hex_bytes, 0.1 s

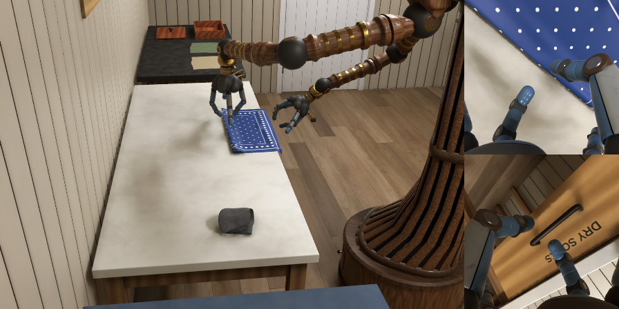R 237 987 2207, -76 64 -8, -64 -77 -6, 36, tips 0 -28 179, 146 0 157, 0 28 179, -146 0 158. L -21 805 1894, 0 100 0, 99 0 10, 40, tips 0 30 179, 146 0 158, 0 -30 179, -143 0 160. Base. Camera 1689, 0 47 88, 100 0 0

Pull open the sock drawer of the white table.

7FE82D83A800800800D13800800800800800800800800800800800800800800800800800800CB9800800800800800800800800800800800800800800800
